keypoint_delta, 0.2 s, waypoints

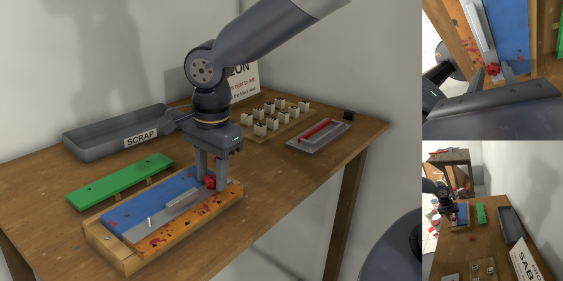R -1 385 571, 0 100 0, -72 0 70, 40. Base. Camera 455, 0 47 88, 100 1 0

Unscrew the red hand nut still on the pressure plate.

R500500500486499514516499485 B500500500
